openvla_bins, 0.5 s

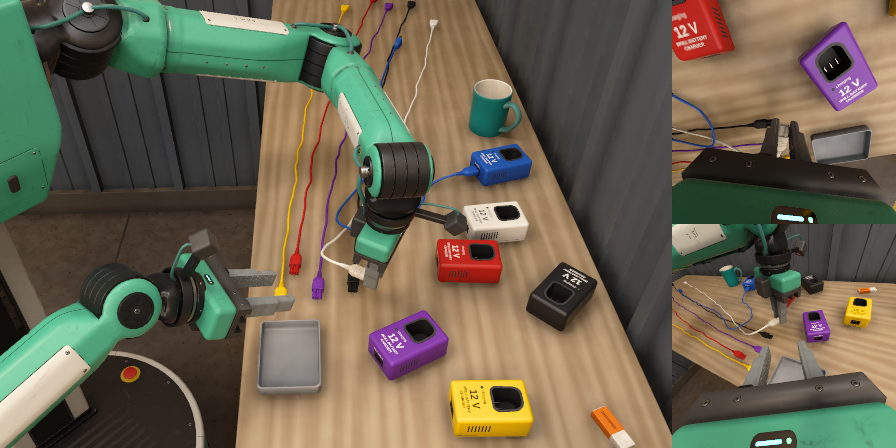R -80 87 858, 75 2 66, 53 57 -62, 40. L 57 77 980, -11 70 71, -40 62 -67, 15. Camera 795, 0 -74 -68

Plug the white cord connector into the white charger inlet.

138 126 136 128 128 128 93 122 126 122 130 70 83 0
